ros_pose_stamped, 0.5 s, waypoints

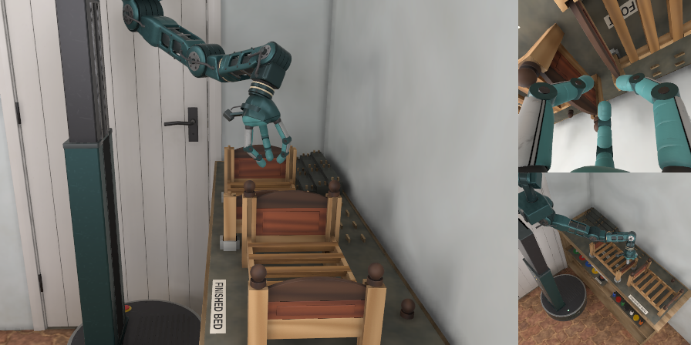R 434 -494 258, 23 -1 -97, 86 47 20, 33, tips 0 -25 153, 22 13 152, -22 13 152. Base. Camera 282 -1634 580, 10 95 -30, 99 -10 2
pose: {position: {x: 0.4341, y: -0.4945, z: 0.2577}, orientation: {x: 0.514, y: 0.850, z: 0.054, w: 0.102}}
gripper: {position: 0.0335}
thumb: {thumb_x: 0.0000, thumb_y: -0.0245, thumb_z: 0.1527}
index: {index_x: 0.0220, index_y: 0.0127, index_z: 0.1523}
middle: {middle_x: -0.0218, middle_y: 0.0126, middle_z: 0.1521}
base: {forward: 0.0000, left: 0.0000, turn_left: 0.000}

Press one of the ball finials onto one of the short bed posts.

pose: {position: {x: 0.4368, y: -0.4975, z: 0.2594}, orientation: {x: 0.500, y: 0.843, z: 0.016, w: 0.197}}
gripper: {position: 0.0399}
thumb: {thumb_x: 0.0000, thumb_y: -0.0280, thumb_z: 0.1527}
index: {index_x: 0.0240, index_y: 0.0137, index_z: 0.1523}
middle: {middle_x: -0.0243, middle_y: 0.0141, middle_z: 0.1521}
